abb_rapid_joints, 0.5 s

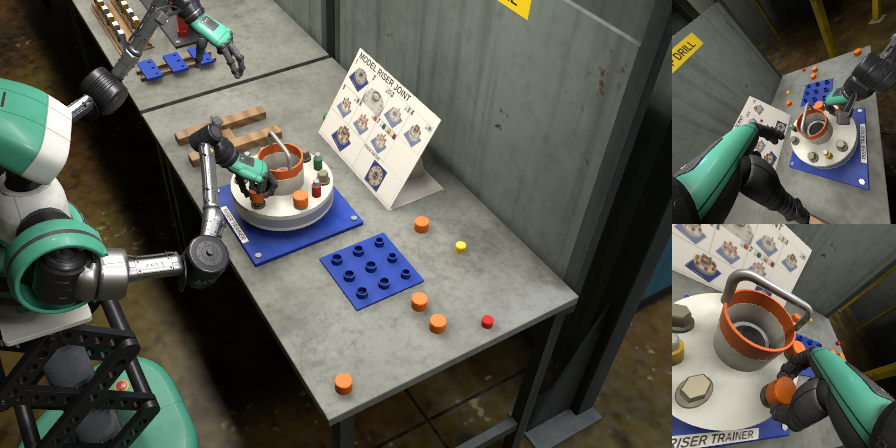R joints 75 9 -65 87 27 -108 82, 556 14 972, 0 -1 -100, 91 -43 0, 32, tips 14 23 124, 23 70 125, 7 71 125, -11 43 56, -22 42 51. L joints 90 32 -25 69 72 -109 -24, 577 250 1209, 0 1 -100, -65 76 1, 96, tips 15 12 123, 23 -106 124, 7 -106 125, -10 -40 66, -22 -39 60. Torso joints 248. Base. Camera 60 -1308 2220, 35 63 -70, 87 -49 -1
T_ROB_R: MoveAbsJ [75.1,8.7,-64.6,87.4,26.8,-108.4,81.6], vmax, fine, tool0;
T_ROB_R: g_MoveTo 32.3;
T_ROB_R: Set_thumb [14.2,23.3,124.2];
T_ROB_R: Set_index [23.4,70.0,125.3];
T_ROB_R: Set_middle [6.8,71.2,124.7];
T_ROB_R: Set_ring [-10.5,43.3,55.7];
T_ROB_R: Set_little [-22.1,41.9,51.0];
T_ROB_L: MoveAbsJ [90.2,32.3,-25.5,68.6,71.7,-108.5,-23.5], vmax, fine, tool0;
T_ROB_L: g_MoveTo 96.0;
T_ROB_L: Set_thumb [15.0,12.2,123.0];
T_ROB_L: Set_index [23.5,-105.9,124.2];
T_ROB_L: Set_middle [6.6,-106.4,125.4];
T_ROB_L: Set_ring [-9.9,-40.2,66.2];
T_ROB_L: Set_little [-21.5,-38.7,59.7];
Set_torso [248.3];
Set_base [0.0,0.0,0.0];

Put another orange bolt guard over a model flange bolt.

T_ROB_R: MoveAbsJ [77.1,10.2,-69.0,87.3,30.4,-105.8,84.9], vmax, fine, tool0;
T_ROB_R: g_MoveTo 17.3;
T_ROB_R: Set_thumb [16.0,41.5,120.0];
T_ROB_R: Set_index [22.1,60.7,123.1];
T_ROB_R: Set_middle [6.8,62.3,121.8];
T_ROB_R: Set_ring [-10.7,43.7,55.4];
T_ROB_R: Set_little [-21.4,41.0,51.3];
T_ROB_L: MoveAbsJ [90.2,32.2,-25.5,68.5,71.7,-108.5,-23.6], vmax, fine, tool0;
T_ROB_L: Set_thumb [15.6,12.1,122.9];
T_ROB_L: Set_middle [6.6,-106.6,125.4];
T_ROB_L: Set_ring [-9.9,-40.4,66.1];
T_ROB_L: Set_little [-21.3,-38.6,59.7];
Set_base [0.3,0.0,0.0];
